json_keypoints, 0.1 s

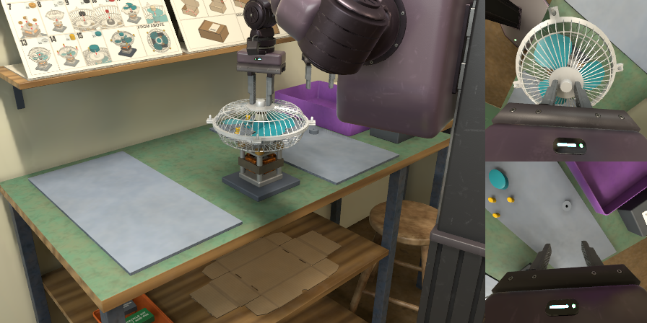R 445 -461 194, 1 1 -100, -75 -66 -1, 60. L 431 -111 235, 0 1 -100, 96 27 0, 32. Base. Camera -218 866 589, 54 -74 -41, -81 -58 -1
{"right": {"points": [444.7, -461.3, 313.8, 475.5, -434.4, 194.1, 415.3, -486.8, 193.5]}, "left": {"points": [430.3, -112.4, 355.2, 455.6, -104.5, 235.3, 405.7, -118.4, 235.0]}, "base": [0.0, 0.0, 0.000]}

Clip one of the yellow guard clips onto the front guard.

{"right": {"points": [451.2, -456.2, 309.6, 469.8, -439.9, 189.6, 432.3, -472.6, 189.7]}, "left": {"points": [430.4, -111.7, 363.5, 458.8, -103.1, 243.6, 403.0, -118.5, 243.3]}}
